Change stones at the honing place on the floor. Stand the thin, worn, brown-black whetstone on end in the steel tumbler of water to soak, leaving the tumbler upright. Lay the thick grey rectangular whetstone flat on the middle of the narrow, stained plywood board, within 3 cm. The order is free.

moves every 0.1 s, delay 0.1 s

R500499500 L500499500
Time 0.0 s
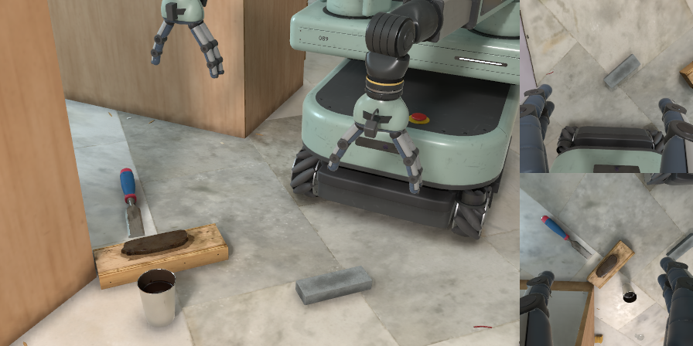C530 R465605542500600500590500456126t500425646i512574647m488574647e485548556 L553629471500600500410500544126t500575645i512426647m488426647e569567490

R500502500 L500502500
R500509500e500510500 L500509500e500510500
R500518500e500519500 L500519500e500519500
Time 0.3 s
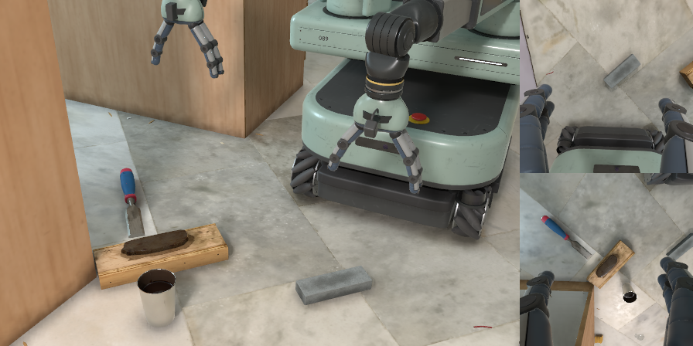C530 R465605542500600500590500456126t500425646i512574647m488574647e485548556 L553629471500600500410500544126t500575645i512426647m488426647e569567490

R500526500e500526500 L500526500e500526500
R500527500e500527500 L500527500e500527500
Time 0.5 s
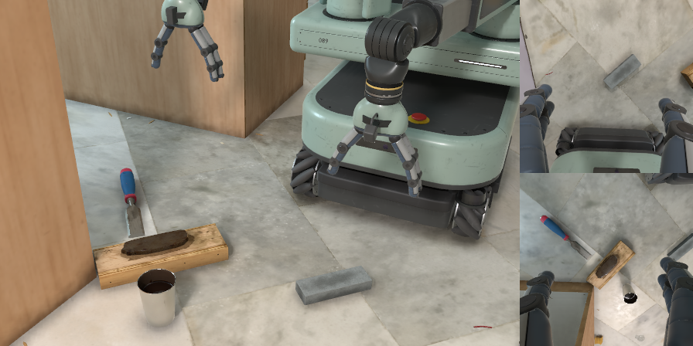C530 R465608542500600500590500456126t500425646i512574647m488574647e485551556 L553632471500600500410500544126t500575645i512426647m488426647e569570490

R500524500e500525500 L500524500e500524500
R501516500e500518500 L500516500e500518500
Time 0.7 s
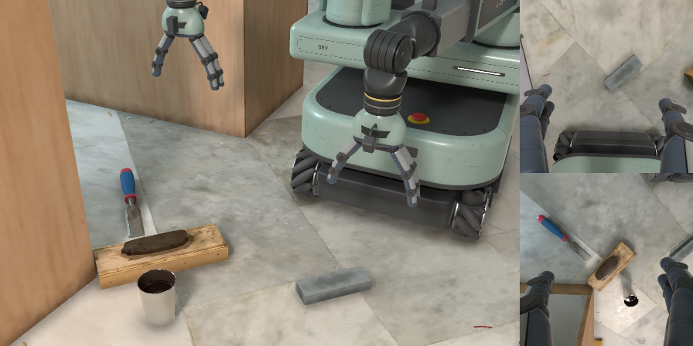C530 R465613542500600500590500456126t500425646i512574647m488574647e485556556 L553637471500600500410500544126t500575645i512426647m488426647e569574490

hold
hold
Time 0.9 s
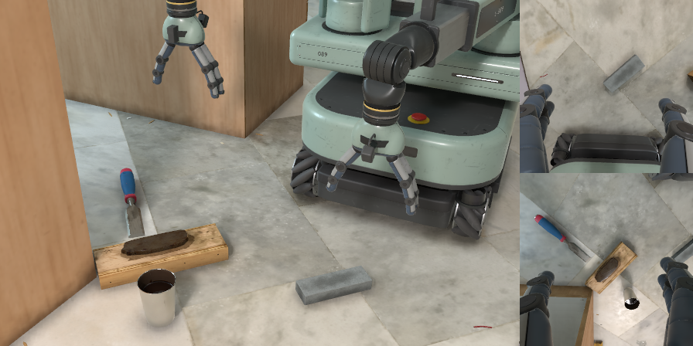C530 R465617542500600500590500456126t500425646i512574647m488574647e485559556 L553640471500600500410500544126t500575645i512426647m488426647e569578490

hold
hold
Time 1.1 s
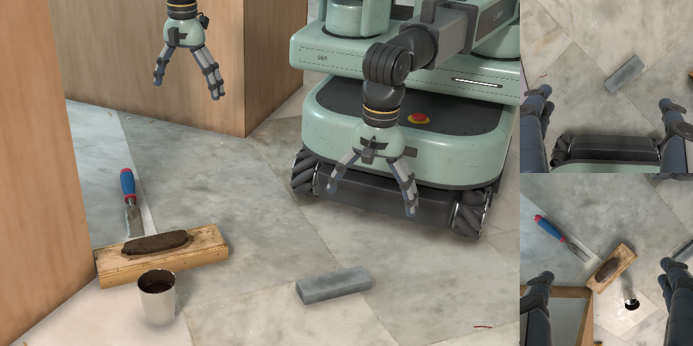C530 R465617542500600500590500456126t500425646i512574647m488574647e485560556 L553641471500600500410500544126t500575645i512426647m488426647e569579490

R499506495500503500500t500506500i500493500m500493500 L510500500
R497513490500507500500t500512500i500488500m500488500 L521499500
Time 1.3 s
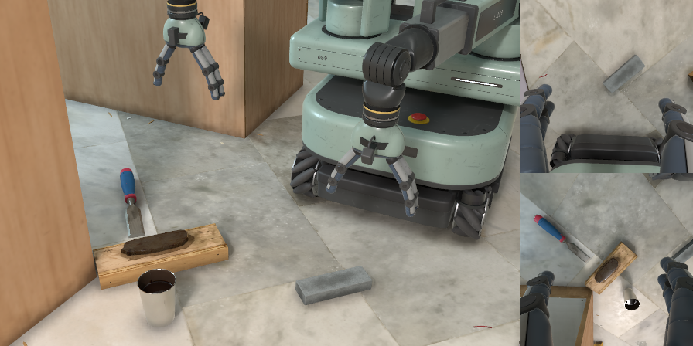C530 R465617542500600500590500456126t500425646i512573647m488573647e485560556 L553641471500600500410500544126t500575645i512426647m488426647e569579490

R495524484500513500500t500511500i500489500m500489500 L536499501
R494532479500517500500t500509499i500490499m500490499 L545499501
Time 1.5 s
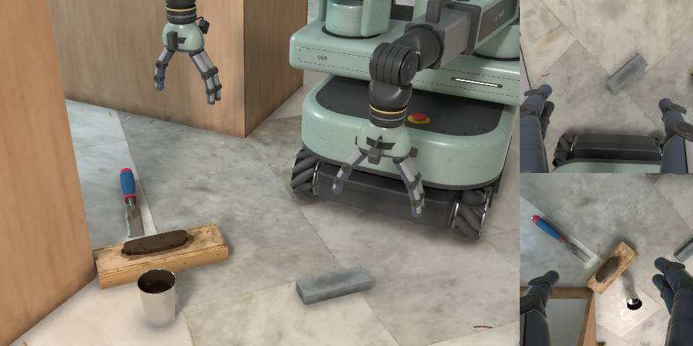C530 R465620540500600500588500452113t500434646i512564647m488564647e485561555 L557641471500600500410500544126t500575645i512426647m488426647e571579491

R493537476500520500500t500507500i500489500m500489500 L550500501
R493540473499522500500t500506500i500489500m500489500 L552500501
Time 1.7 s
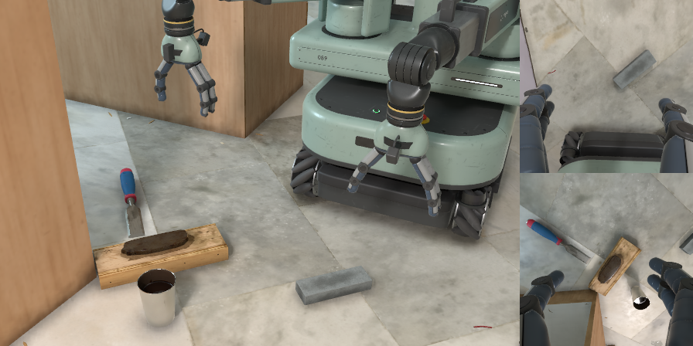C530 R464626537500600500582500443102t500439646i512559647m488559647e484565552 L565641471500600500410500544126t500575645i512426647m488426647e578579492

R492542473499522500500t500506500i500488500m500488500 L552500501
R492544473499522499500t500507500i500489500m500489500 L551499501
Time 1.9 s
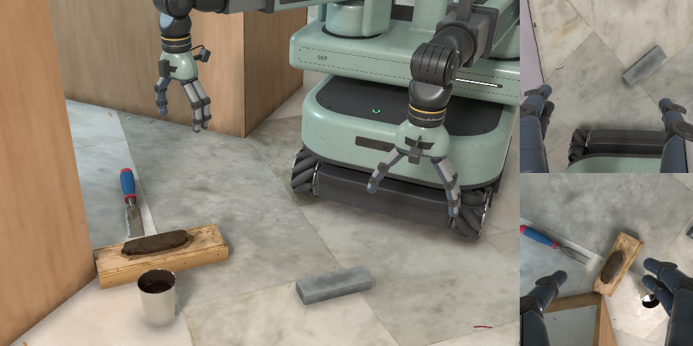C530 R462633532501600500574500432092t500443646i512552647m488552647e482571548 L574641471500600500410500544126t500575645i512426647m488426647e585579492

R492548473500522499500t500507500i500496500m500496500 L543499501
R493552473500521500500t500508500i500495500m500495500 L533499500
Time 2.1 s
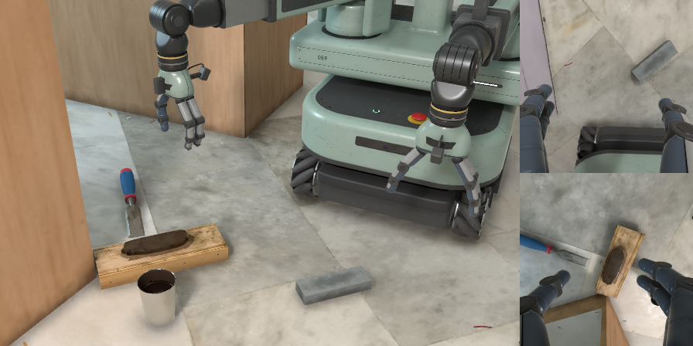C530 R461641528501600500564499423081t500447646i512545647m488545647e480577544 L582641472500600500410500544126t500575645i512426647m488426647e593579493

R493556475500520500500t500509500 L519500500
R494558477499517500500t500499500i500498500m500498500
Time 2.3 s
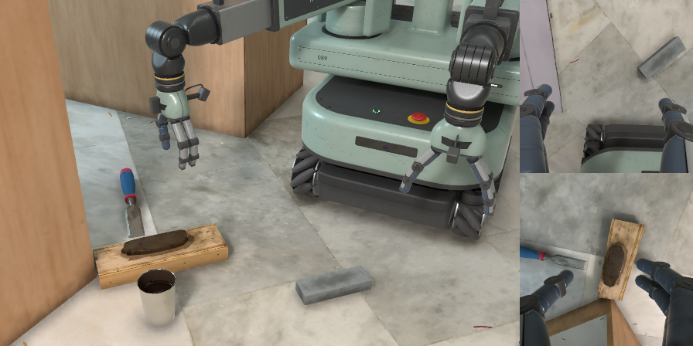C530 R459650523501600500554499416075t500451646i512544647m488544647e478584540 L588641472500600500410500544126t500575645i512426647m488426647e598578494

R494560480499514500500t500507499i500492499m500492499
R495560482499512500500t500503500i500499500m500499500
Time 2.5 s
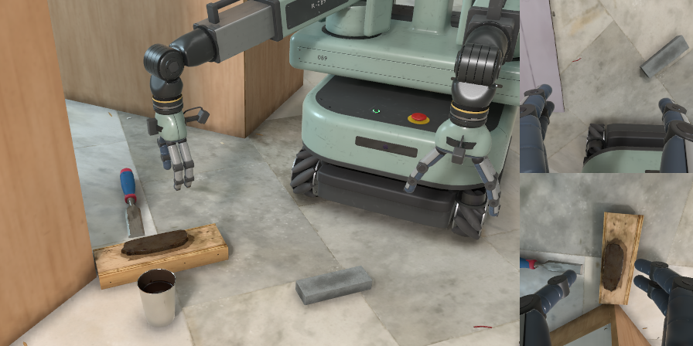C530 R458660519502600500545499411072t500453646i512542647m488542647e476592536 L589641472500600500410500544126t500575645i512426647m488426647e600579494

R496558485499510500500 L500499500
R497554487499508500500t500501500
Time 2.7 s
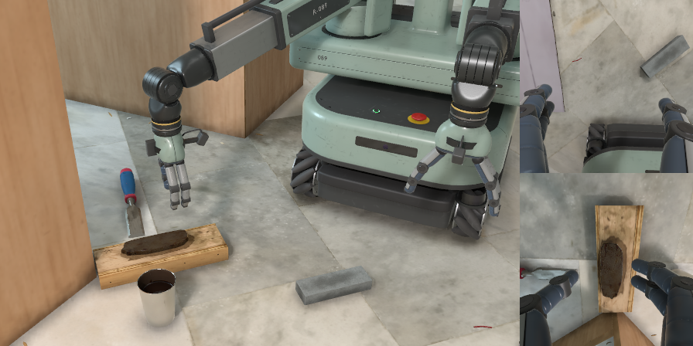C530 R457671516502600499539499408065t500457646i512539646m488539646e475601533 L589641472500600500410500544126t500575645i512426647m488426647e600579494

R497544490500506501500t500501500i500501500
R498533493500504501500
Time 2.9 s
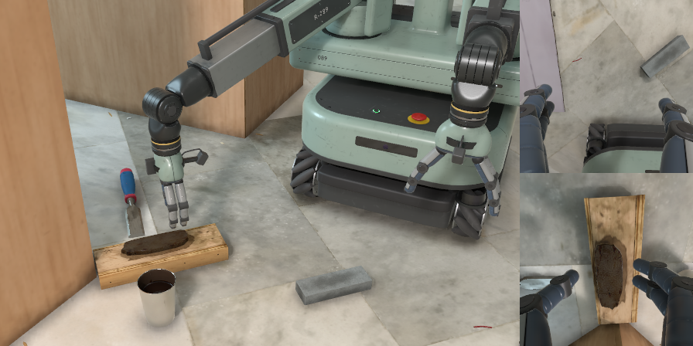C530 R457680514502600499534498406066t500457646i512541647m488541647e474610531 L589641472500600500410500544126t500575645i512426647m488426647e600579494

R499518496
R500508499500501500500
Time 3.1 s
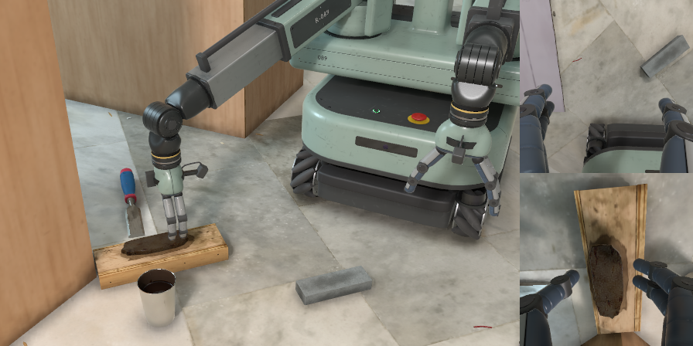C530 R456686513501600499532499405066t500457646i512541647m488541647e473615529 L589641472500600500410500544126t500575645i512426647m488426647e600579494

hold
hold
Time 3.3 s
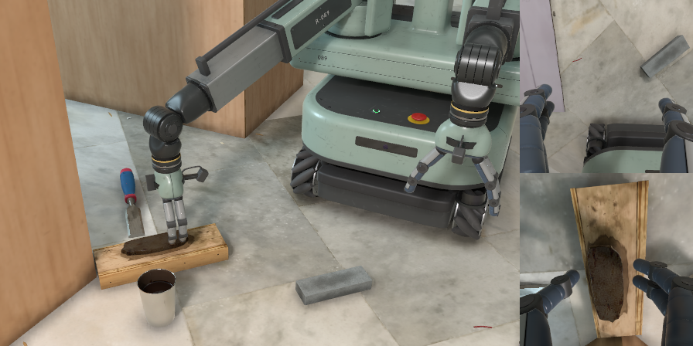C530 R456687512501600499532499405066t500458646i512541647m488541647e473617529 L589641472500600500410500544126t500575645i512426647m488426647e600579494

R500499500
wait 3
R500498500
hold
hold
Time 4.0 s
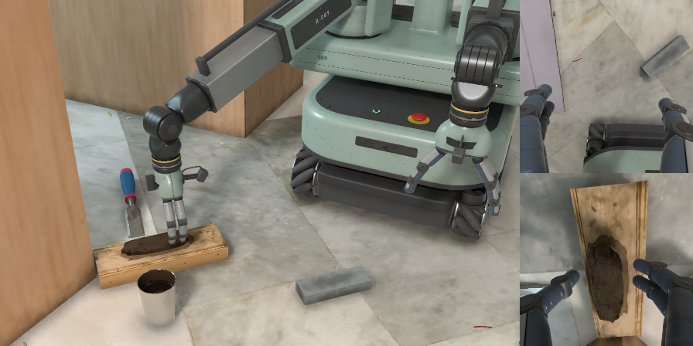C530 R456687512501600499532499405066t500458646i512541647m488541647e473617529 L589641472500600500410500544126t500575645i512426647m488426647e600579494

hold
R500507499
R500515499m500499500
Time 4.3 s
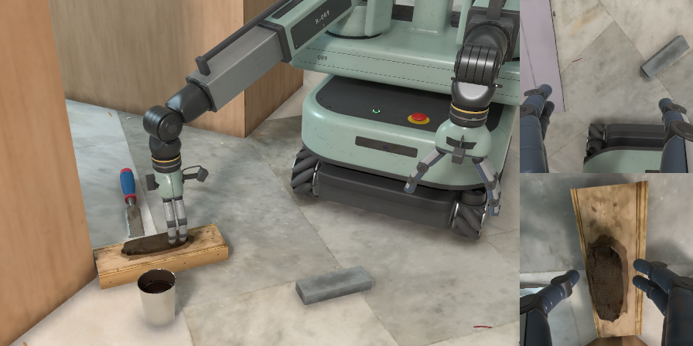C530 R456687512501600499532499405066t500458646i512541647m488541647e473617529 L589641472500600500410500544126t500575645i512426647m488426647e600579494

R500519499t500504500i500497500m500497500
R500517500t500501500i500499500m500499500
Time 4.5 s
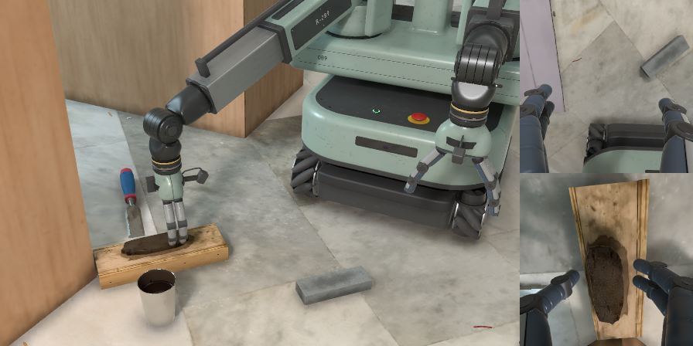C530 R456689512501600499532499405066t500458646i512541647m488541647e473619529 L589641472500600500410500544126t500575645i512426647m488426647e600579494

R500510500t500505500i500496500m500496500
Rt500500499i500500499m500500499
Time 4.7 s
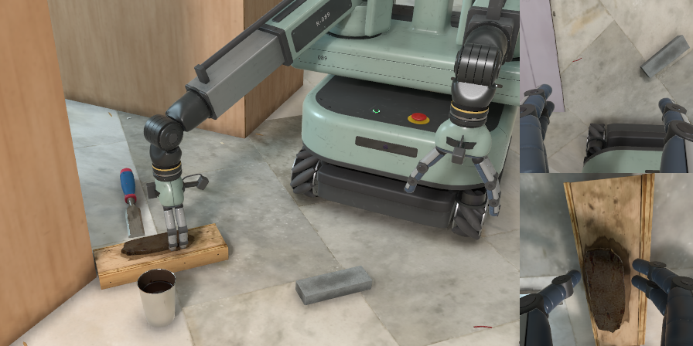C530 R456692512501600499532499405063t500459646i512539647m488539647e473622528 L589641472500600500410500544126t500575645i512426647m488426647e600579494

Rt500499500i500501500m500501500
Rt500505500i500495500m500495500
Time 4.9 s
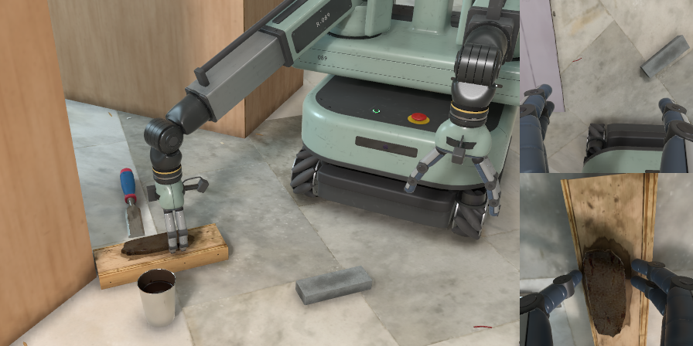C530 R456693512501600499532499405060t500461646i512538647m488538647e473623528 L589641472500600500410500544126t500575645i512426647m488426647e600579494

Rt500505500i500495500m500495500
Rt500505500i500495500
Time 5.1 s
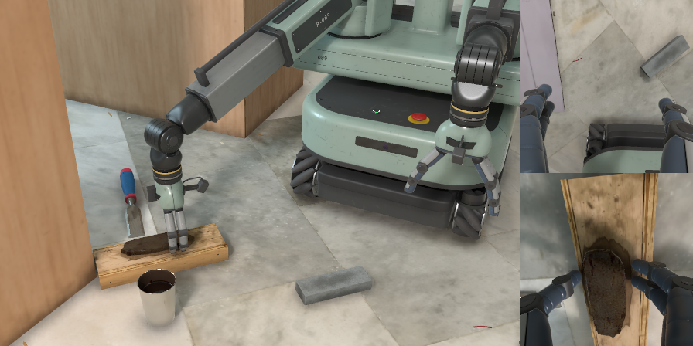C530 R456693512501600499532499405060t500461645i512538646m488538647e473623528 L589641472500600500410500544126t500575645i512426647m488426647e600579494

Rt500505500i500495500m500495500
Rt500505500i500495500m500495500
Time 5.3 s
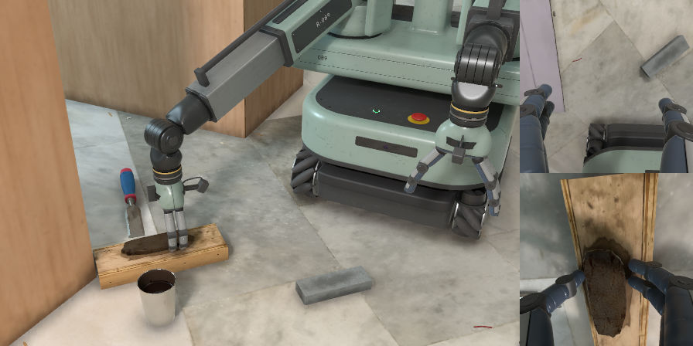C530 R456693512501600499532499405053t500465645i512535646m488535646e473623528 L589641472500600500410500544126t500575645i512426647m488426647e600579494

Rt500499500i500495500m500495500
Rt500499500i500495500m500501500
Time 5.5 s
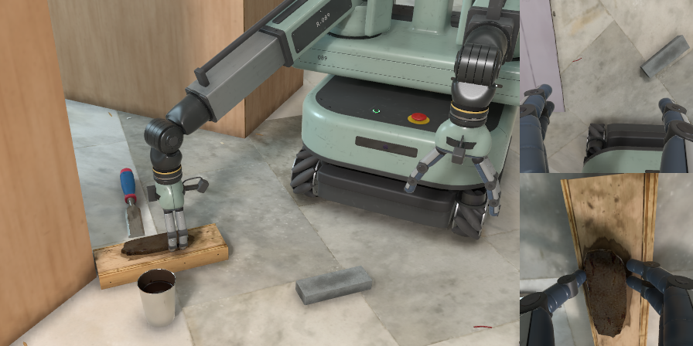C530 R456693512501600499532499405048t500467646i512532647m488532647e473623528 L589641472500600500410500544126t500575645i512426647m488426647e600579494

Ri500495500
Ri500495500m500501500
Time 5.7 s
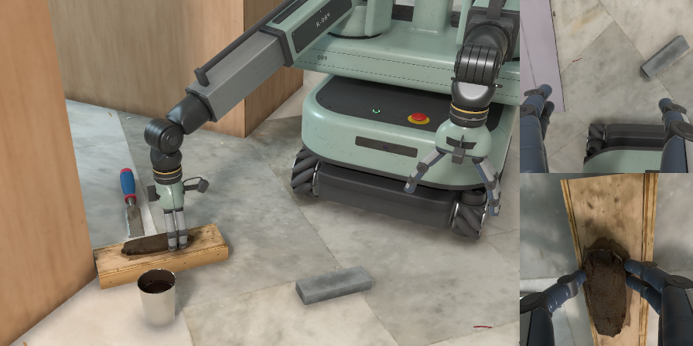C530 R456693512501600499532499405048t500465646i512529647m488532647e473623528 L589641472500600500410500544126t500575645i512426647m488426647e600579494

Rt500505499i500497499m500496499
Rt500515497i500491498m500488498
Rt500523493i500484495m500482496
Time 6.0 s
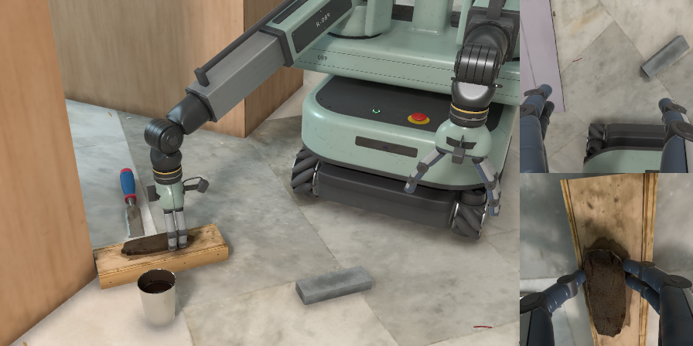C530 R456693512501600499532499405046t500466645i512528647m488531646e473623528 L589641472500600500410500544126t500575645i512426647m488426647e600579494

Rt500524493i500482495m500482496
Rt500525492i500481494m500481495
hold
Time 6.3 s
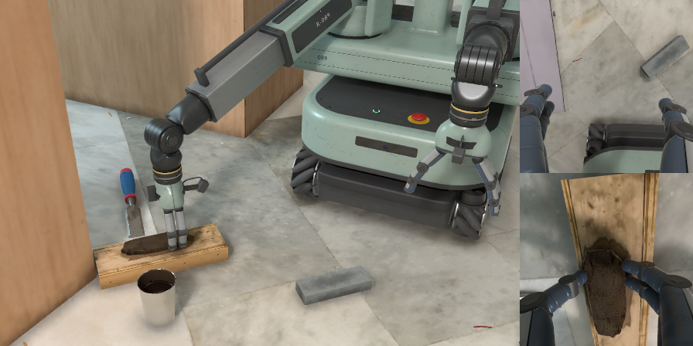C530 R456693512501600499532499405043t500468645i512527646m488530646e473623528 L589641472500600500410500544126t500575645i512426647m488426647e600579494

hold
R500488498498503498500
R499476496497506495500
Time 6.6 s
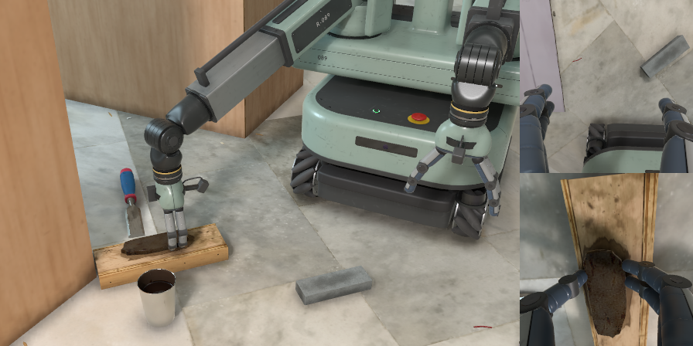C530 R456693512501600499532499405043t500468645i512527646m488530646e473623528 L589641472500600500410500544126t500575645i512426647m488426647e600579494

R499462493495510491500
R499455489494513488500
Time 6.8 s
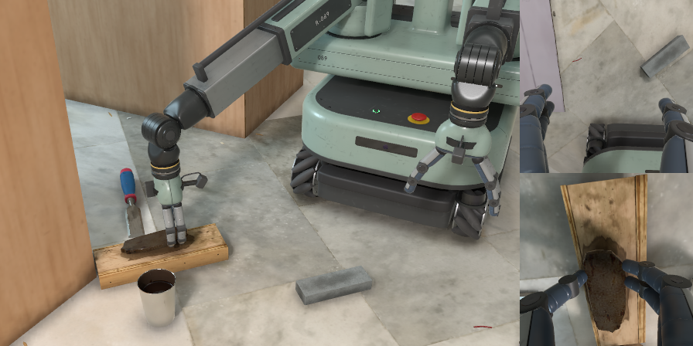C530 R456689511504600497528496404043t500468645i512527646m488530646e472620529 L589641472500600500410500544126t500575645i512426647m488426647e600579494

R499455486492515485500
R498459483492516485500
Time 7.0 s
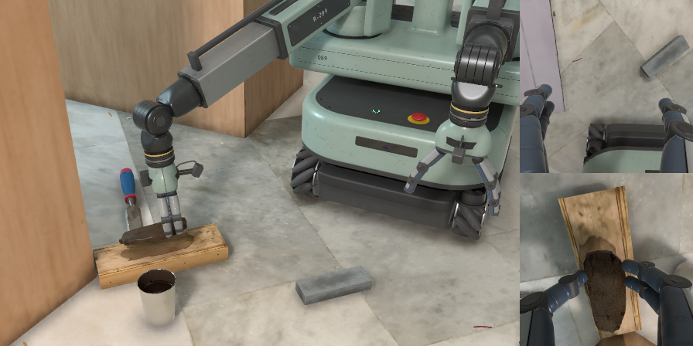C530 R457681509511599493519490402043t500468645i512527646m488530646e469615529 L589641472500600500410500544126t500575645i512426647m488426647e600579494

R498465481491516484500
R498470480491516485500
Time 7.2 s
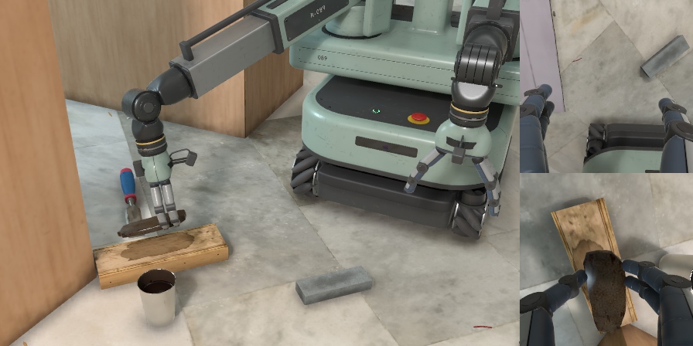C530 R456675506519597486509484402043t500468645i512527646m488530646e464609530 L589641472500600500410500544126t500575645i512426647m488426647e600579494

R498475481491516485500
R498478480491516485500
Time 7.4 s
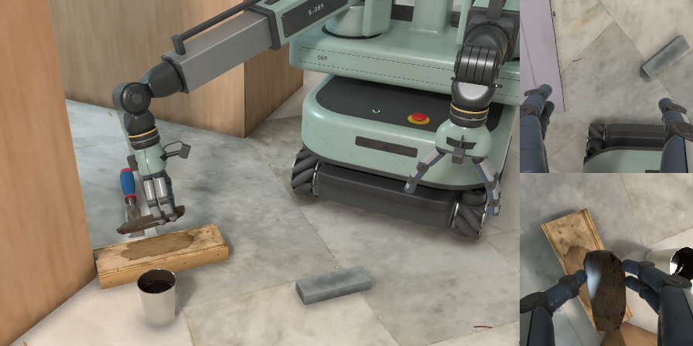C530 R456670503526594479498479402043t500468645i512527646m488530646e460607530 L589641472500600500410500544126t500575645i512426647m488426647e600579494

R498479480491517485500
R499480480491517485500
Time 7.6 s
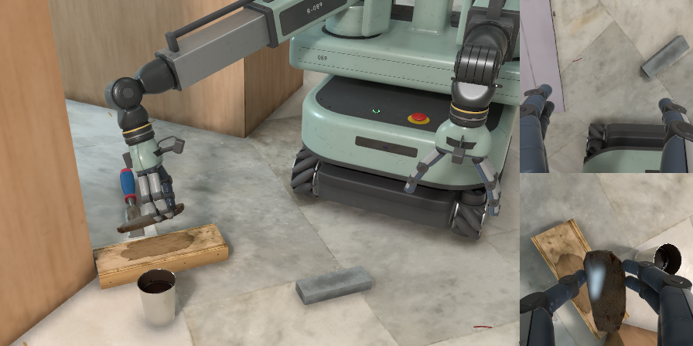C530 R456666499532590471486474404043t500468645i512527646m488530646e457605531 L589641472500600500410500544126t500575645i512426647m488426647e600579494

R499480480491517485500
R499481481491516485500
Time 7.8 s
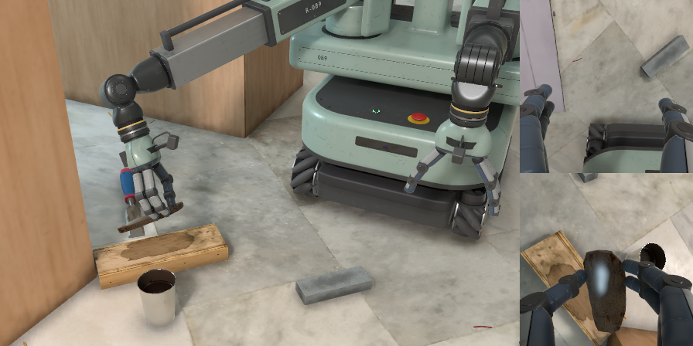C530 R456663495537585463474471408043t500468645i512527646m488530646e454605532 L589641472500600500410500544126t500575645i512426647m488426647e600579494

R499482481491516485500
R500483480491516485500
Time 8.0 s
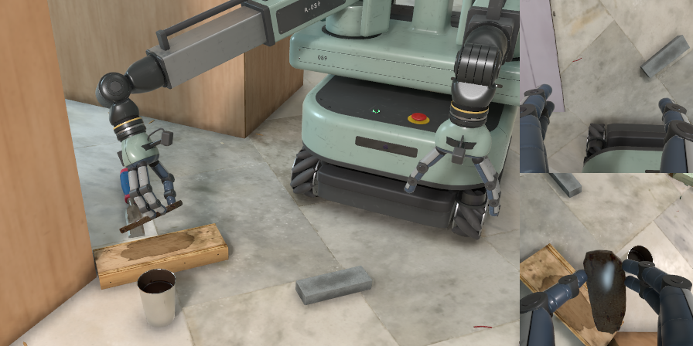C530 R456659492540580455463469412043t500468645i512527646m488530646e452605533 L589641472500600500410500544126t500575645i512426647m488426647e600579494

R500484480490517485500
R500485480490517485500
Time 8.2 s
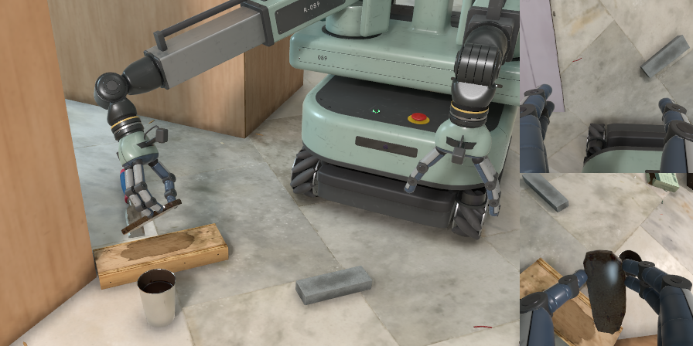C530 R456657488542574447452469418043t500468645i512527646m488530646e450606534 L589641472500600500410500544126t500575645i512426647m488426647e600579494

R500486480490517486500
R500487479490516486500
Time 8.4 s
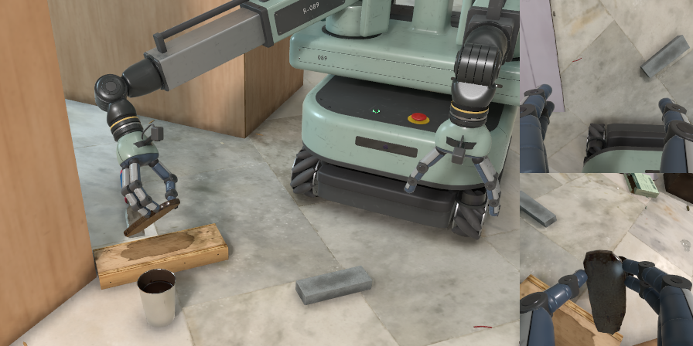C530 R456654484543566438441469426043t500468645i512527646m488530646e450607535 L589641472500600500410500544126t500575645i512426647m488426647e600579494

R500489479490516486500
R500490478490516485500
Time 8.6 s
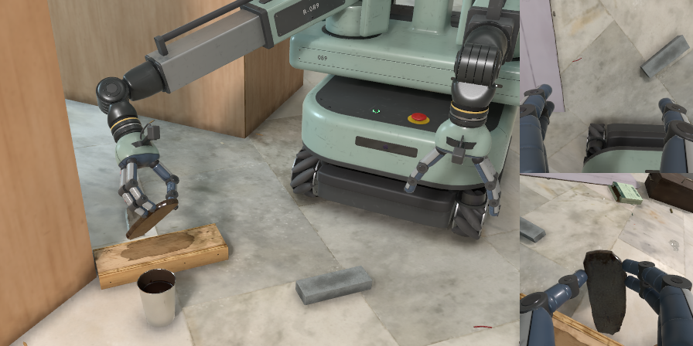C530 R456652480542559431432470433043t500468645i512527646m488530646e451609536 L589641472500600500410500544126t500575645i512426647m488426647e600579494

R500492478490516485500
R500493478490516485500
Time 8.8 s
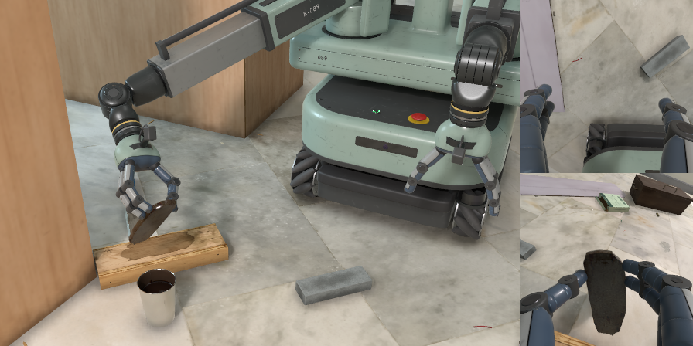C530 R456650477540551424423473442043t500468645i512527646m488530646e451611536 L589641472500600500410500544126t500575645i512426647m488426647e600579494

R501495478489516485500
R501496478489516485500
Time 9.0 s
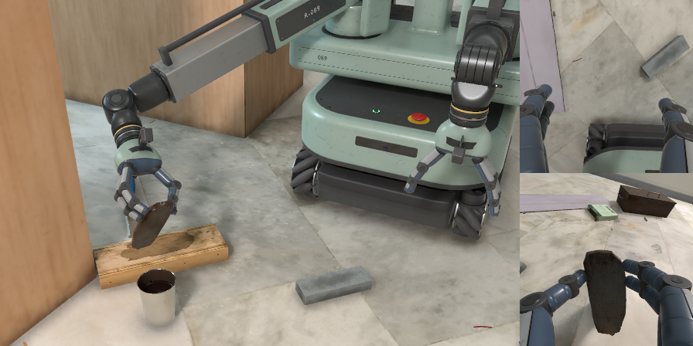C530 R456649473536543417416477451043t500468645i512527646m488530646e453614536 L589641472500600500410500544126t500575645i512426647m488426647e600579494

R501497478488516485500
R501498479488515486500
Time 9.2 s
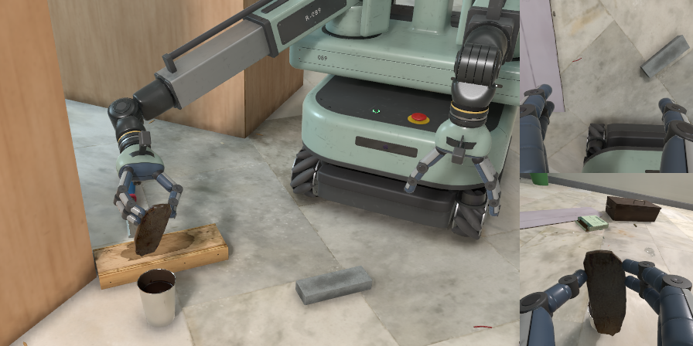C530 R456649469532534412410482461043t500468645i512527646m488530646e455618536 L589641472500600500410500544126t500575645i512426647m488426647e600579494

R502499480488514486500
R501500481489513487500
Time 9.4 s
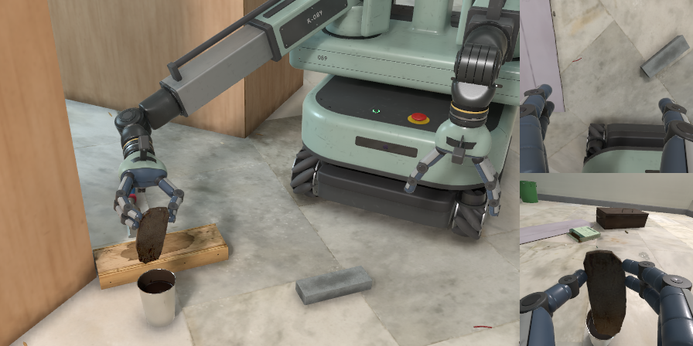C530 R456648465526525407405487470043t500468645i512527646m488530646e458622535 L589641472500600500410500544126t500575645i512426647m488426647e600579494

R501500484491511489500
R501499488493508491500
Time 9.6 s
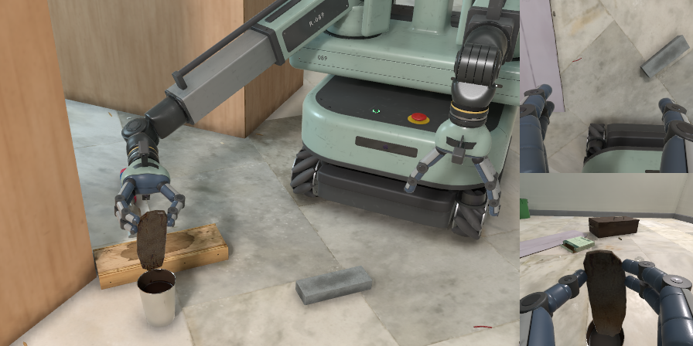C530 R456648461521517404403493478043t500468645i512527646m488530646e461627534 L589641472500600500410500544126t500575645i512426647m488426647e600579494

R500499493
R500499497
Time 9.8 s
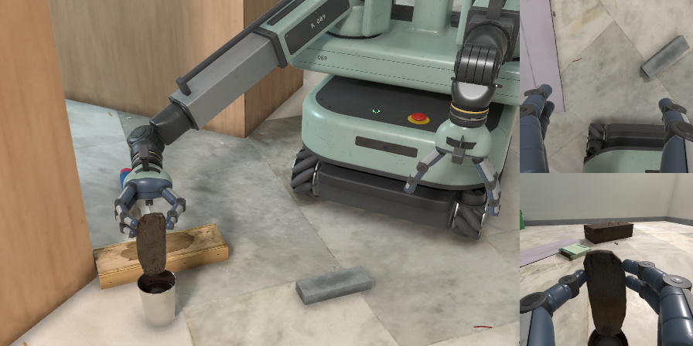C530 R456648459517512402402497483043t500468645i512527646m488530646e463629533 L589641472500600500410500544126t500575645i512426647m488426647e600579494

hold
hold
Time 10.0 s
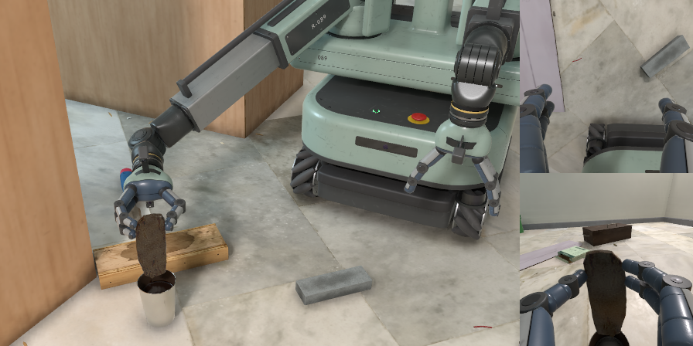C530 R456648459516512402401498483043t500468645i512527646m488530646e463630533 L589641472500600500410500544126t500575645i512426647m488426647e600579494

R501508502499500500500
R501518504
R500527505499499499500
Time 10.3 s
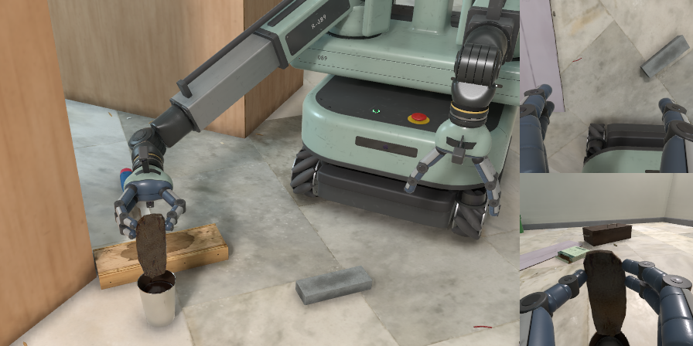C530 R456649459516511402401498483043t500468645i512527646m488530646e464631533 L589641472500600500410500544126t500575645i512426647m488426647e600579494

R499531504
R499533504
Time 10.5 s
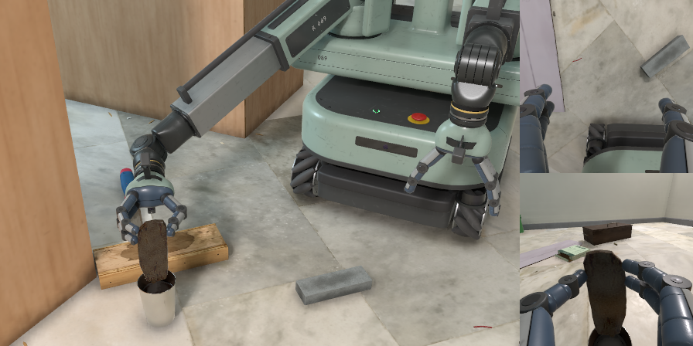C530 R456653460517511402401498483043t500468645i512527646m488530646e463635533 L589641472500600500410500544126t500575645i512426647m488426647e600579494

R499533504
R499533505
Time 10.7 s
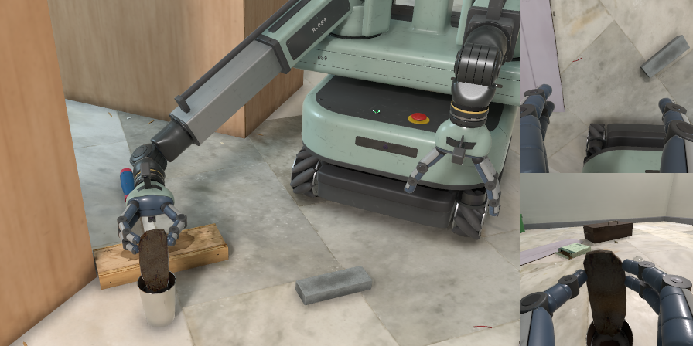C530 R456659460517510402402499483043t500468645i512527646m488530646e463641534 L589641472500600500410500544126t500575645i512426647m488426647e600579494

R499532504
R499528504
